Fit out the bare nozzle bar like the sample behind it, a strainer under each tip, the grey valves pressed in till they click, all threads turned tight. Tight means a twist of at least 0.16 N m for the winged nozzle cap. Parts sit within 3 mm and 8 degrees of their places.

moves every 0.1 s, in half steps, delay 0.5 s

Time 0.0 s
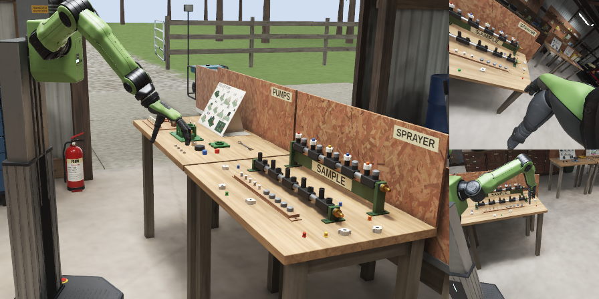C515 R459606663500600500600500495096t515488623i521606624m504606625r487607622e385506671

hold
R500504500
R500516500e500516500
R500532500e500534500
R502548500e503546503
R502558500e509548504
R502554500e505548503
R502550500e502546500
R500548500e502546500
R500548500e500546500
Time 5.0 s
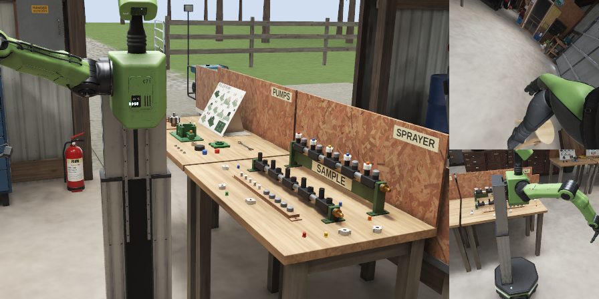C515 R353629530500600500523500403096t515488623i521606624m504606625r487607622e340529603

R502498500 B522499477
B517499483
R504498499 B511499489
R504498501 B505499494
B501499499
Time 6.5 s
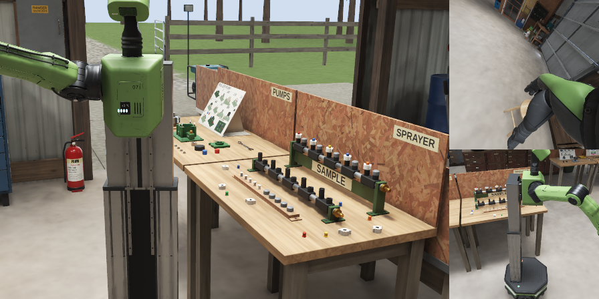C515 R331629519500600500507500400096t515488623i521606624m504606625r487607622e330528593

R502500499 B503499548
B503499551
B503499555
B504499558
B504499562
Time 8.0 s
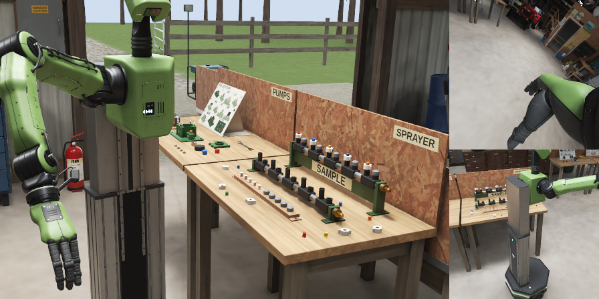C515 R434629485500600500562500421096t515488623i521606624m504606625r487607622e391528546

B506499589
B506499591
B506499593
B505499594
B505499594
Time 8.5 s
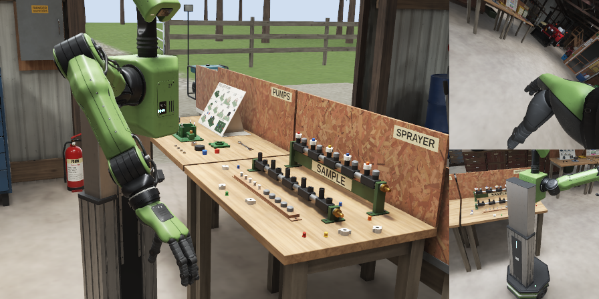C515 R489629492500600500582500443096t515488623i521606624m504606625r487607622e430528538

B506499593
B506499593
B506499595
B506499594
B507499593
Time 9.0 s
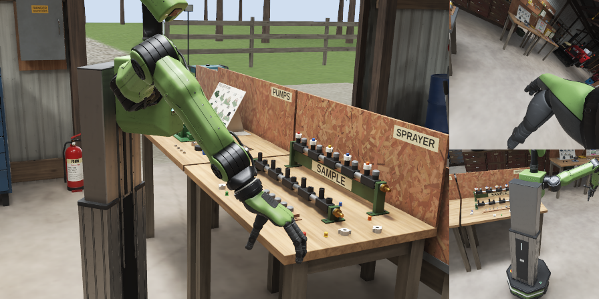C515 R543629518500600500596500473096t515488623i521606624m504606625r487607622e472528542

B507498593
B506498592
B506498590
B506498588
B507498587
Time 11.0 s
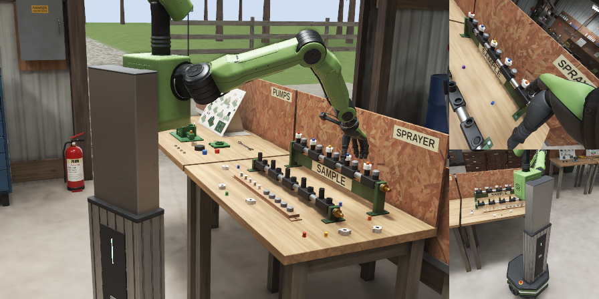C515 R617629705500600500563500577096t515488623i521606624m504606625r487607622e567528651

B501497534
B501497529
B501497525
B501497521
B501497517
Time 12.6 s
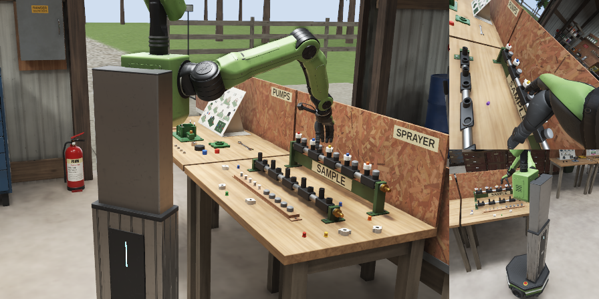C515 R601629752500600500540500592096t515488623i521606624m504606625r487607622e567528685

Rr502493473
hold
Rr500500495
R499502494t500507501i500490501m500492500
R499508479504500499500t500512501i500485501m500488500
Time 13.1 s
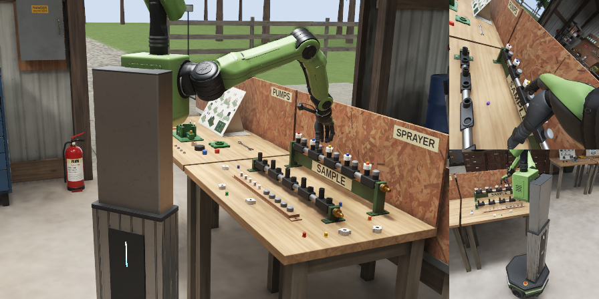C515 R601629752500600500540500592096t515488623i524605624m506606625r490542586e567528685

R497514460507500498500t500512501i500487500m500488500
R491522442511500497500t500513500i500489500m500488500
R483528432515502496500t500513500i500488500m500488500
R471534431520502495500t500513500i500488500m500488500
R461532441520502493500t500512500i500488500m500488500
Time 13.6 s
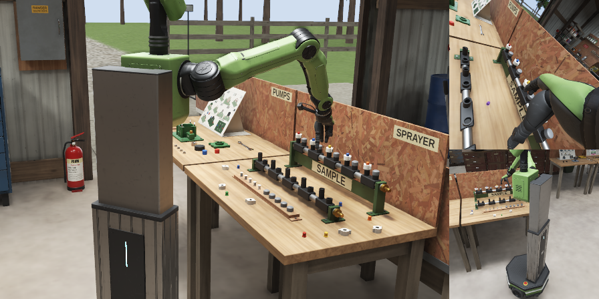C515 R601630751500600500540500592093t515492624i524599626m506602625r490540566e568529683

R451530457521504491500t500511500i500488500m500488500
R447524473521506489500t500509500i500488500m500488500
R446518487521506489500t500509500i500495500m500488500
R445512497519508488500t500509500i500496500m500495500
R445506507517512488500t500503500m500496500
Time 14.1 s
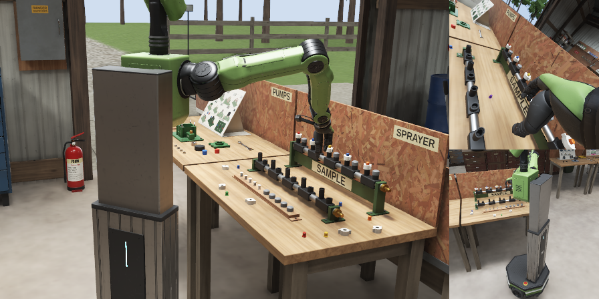C515 R597636736504599514541486590053t515512624i524579625m506582625r490540566e573543654

R447502514513512487500t500504500
R450500521511514488500t501506499i499496499m500495499r500500499
R450500527508514492500t500502500i500499500m500499500r499500500
R451502531503514495500
R450506535499514498500
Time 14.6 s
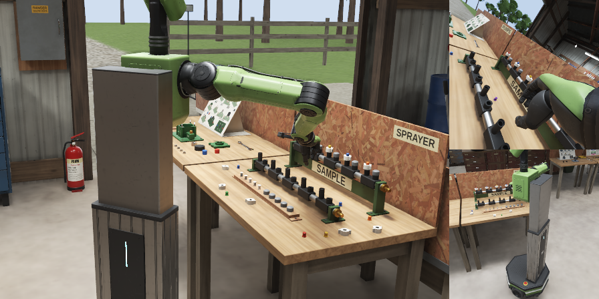C515 R583641732516594531544465583025t515527625i524566626m506567625r490540566e564576629

R449510541493512502500i500501500
R446516546488510507500r501500500
R440524553483504512500
R433534558480498516500
R428542561479492520500
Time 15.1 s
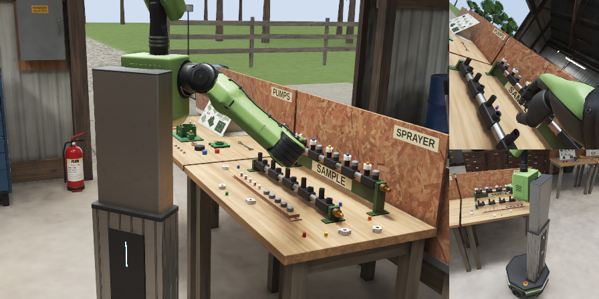C515 R571641738528590534551456574019t515530624i524564625m506564625r489540566e543614631

R428550559476488521500
R429556557476484521500
R436562550479484518500
R447564541482486514500
R460560527487488511500
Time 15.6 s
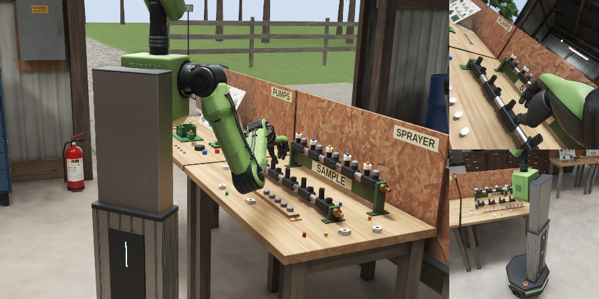C515 R555647751520596520558472577020t515529625i524565625m506564625r490540566e516638658

R475552517492492506500
R488542507497496503500
R493530502
R496518499500500502500
hold
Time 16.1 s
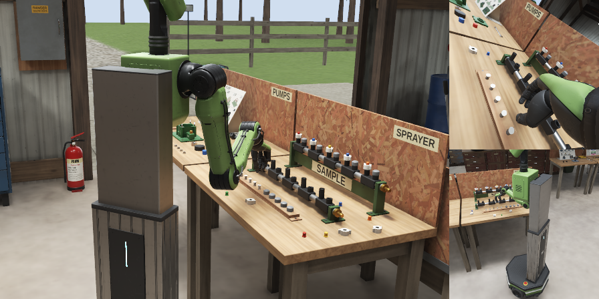C515 R539663763503600503550496587020t515529625i524565625m506564625r490540566e502641676

hold
hold
hold
hold
R503506505
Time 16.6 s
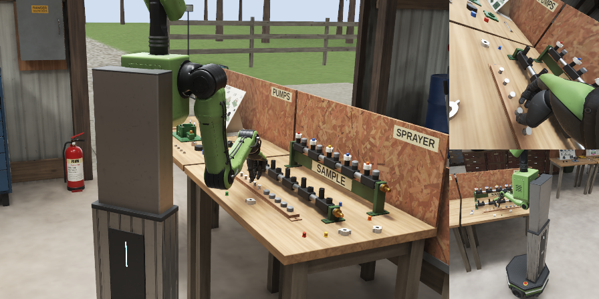C515 R536672764500600500547500588020t515529625i524565625m506564625r490540566e500641676

R504512507
R503516505
R501520502
R500518500
R500512500
R500506500
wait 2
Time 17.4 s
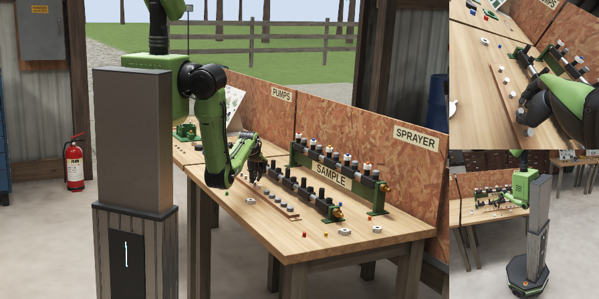C515 R537674765500600500547500588020t515529625i524565625m506564625r490540566e500641677

R500500500t500505500i500495500m500495500
hold
Rt500505500i500495500m500494500
Rt500505500i500495500m500494500
Rt500505500i500495500m500495500
Rt500505500i500494500m500494500
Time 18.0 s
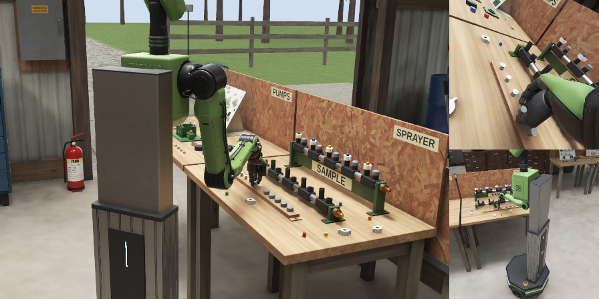C515 R537676766500600500547500588020t515529625i524565625m506564625r490540566e500641676

Rt500501500i500497500m500497500
Rt500506498i499498499m500498498r500500499
Rt501509496i499497498m500497497r500500497
Rt501509497
Rt501509498i499495499m500495499r500500497
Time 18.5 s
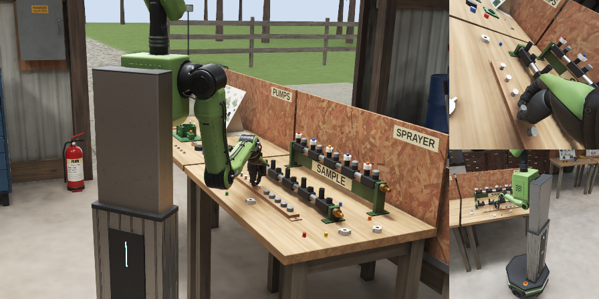C515 R537677766500600500547500588005t515536625i524557626m506556626r490540566e500641676

Ri499495499r500500497
hold
Rr500500497
hold
R500494500
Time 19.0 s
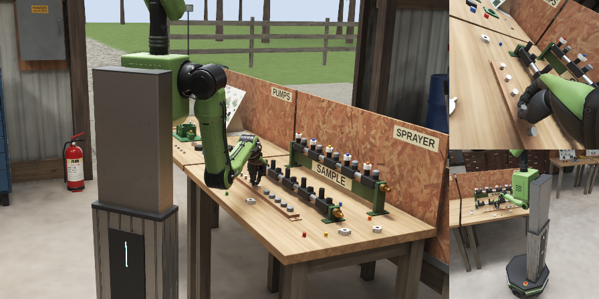C515 R537676765500600500547500588002t515538624i524556625m506554625r490540563e500641676

R500482500r500501498
R503468497500502500500
R510462492500506500500
R528460480500514500500r499501499
R549460467500524500500
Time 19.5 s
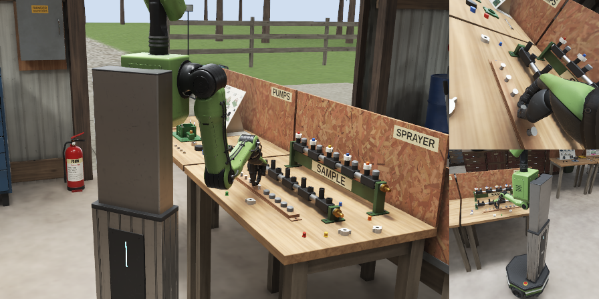C515 R537676765500600500547500588002t515537625i524555626m506554626r490540559e500641676

R564464458500530500500
R567468454498534500500
R567470454498534500500
R564470458500534500500
R559474459500534500500
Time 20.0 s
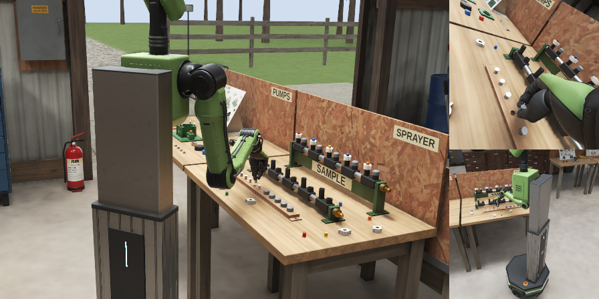C515 R541668763500600500554500584002t516538625i524555626m506554626r490542557e505640675

R557474458500534500500
R557476460498534500500
R554476464498534500500
R552478465500534500500
R549478467500534500500
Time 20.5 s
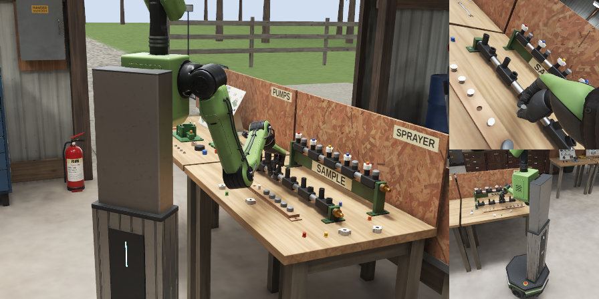C515 R557659751500600500576500564002t516538625i524555626m506554626r489542557e520636668

R549480467500534500500
R549484467500536500500
R542492469498532500500
R532498477498522500500
R520504484500512500500
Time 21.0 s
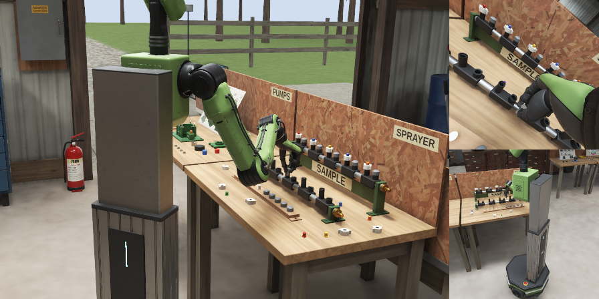C515 R571654742500600501593500538002t516538625i524555626m506554626r489542557e531631664

hold
R503500497500502500500
hold
hold
hold
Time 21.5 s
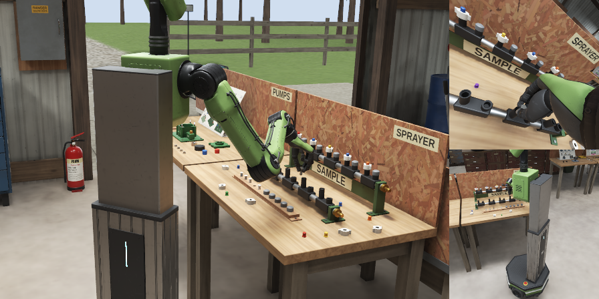C515 R582651735500600500599500512002t516538625i524555626m506554626r489542557e538627663

R505506503
R509512504
R508514502500498500500
R504512501
R500514500500496500500
R498514500500496500500
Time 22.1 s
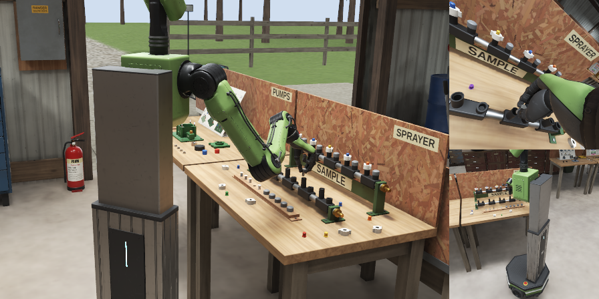C515 R582652734500600500599500511002t516538625i524555626m506554626r489542557e538627663

R498514500500496500500
R500512500500496500500
R500508500
hold
hold
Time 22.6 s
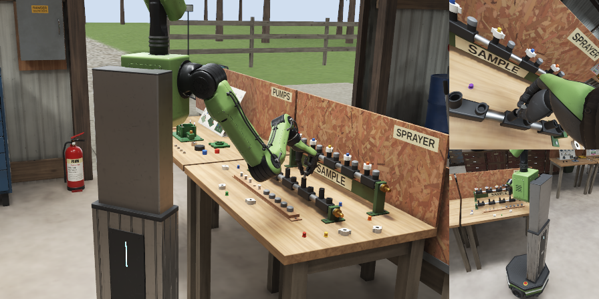C515 R584655734500600500599500513002t516538625i524555626m506554626r489542557e537628663

Rt500506498i499497499m500497498
Rt500502499i500499499m500499499
Rt500499500i500501500m500501500
Rt500498500i500502500m500502500
R500500500t500497500i500503500m500504500
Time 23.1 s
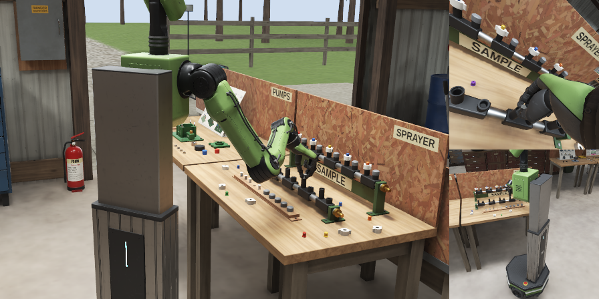C515 R584657735500600500599500515002t516537625i524555626m506554626r489542557e537628662

Rt500496500i500504500m500505500
Rt500495500i500506500m500508500r500499504
Rr501498506
Rm500503500r501498506
Rr500499505
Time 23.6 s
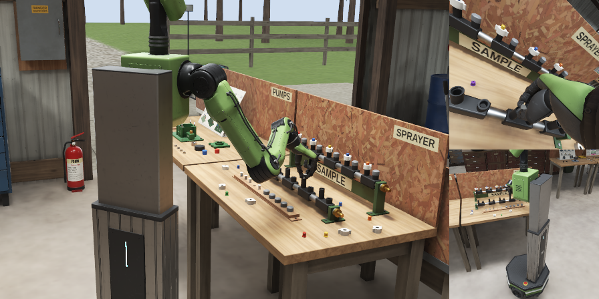C515 R584657734500600500599500515006t515535625i524557626m506555626r489542557e537628662

hold
Ri499500500
Rr500500501
hold
hold
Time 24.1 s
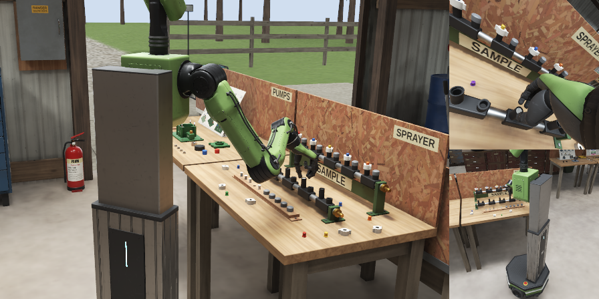C515 R584657734500600500599500515018t515530625i524563626m506564626r490540563e537628662

R495490505500498500500t500499500i500501500m500501500
R487480509500496500500
R472484522500484500500
R459496533500472500500
R452504538500466500500m500501499
R449508539500464500500
R447512541500464500500
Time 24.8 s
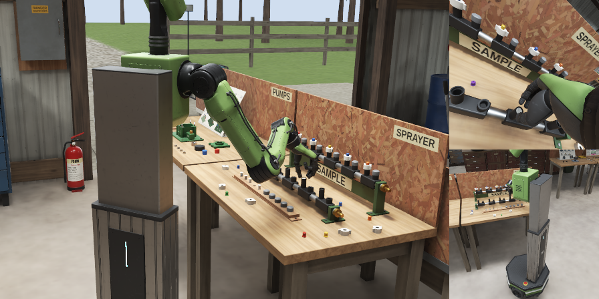C515 R583656735500600500599500516019t515530625i523564626m506564626r490540566e537628663

R446512543500466500500
R444514544500466500500
R442514546502466500500
R439516547502466500500
R437516548500466500500
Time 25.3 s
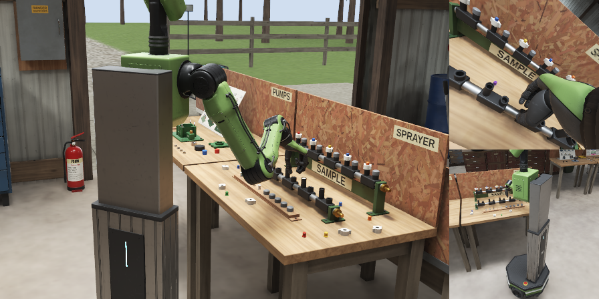C515 R572656744500600500591500541020t515529625i523564626m506565625r490540566e529633666

R436516550500466500500
R433516554500466500500
R431518555500466500500
R429522555500466500500
R432528549500468500500
